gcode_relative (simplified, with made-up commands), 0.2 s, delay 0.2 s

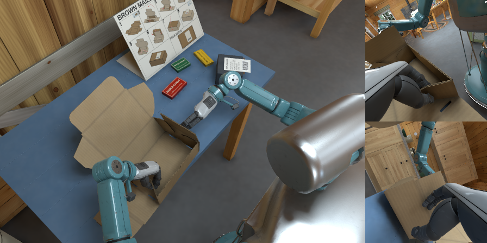R 511 -112 917, 36 54 -76, -21 84 50, 52, tips 15 12 124, 21 77 125, 4 80 125. L 463 117 856, -23 0 -97, 9 100 -3, 0, tips 12 -37 124, 22 -45 123, 3 -53 126. Base. Camera 151 387 1823, 35 -45 -82, -77 -64 3

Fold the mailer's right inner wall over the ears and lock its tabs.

T1 G91 G1 X0.0 Y-1.6 Z-0.1 A0.0 B0.0 C0.0 S64.9
T1 M100 (index) 0.0 2.0 -0.3
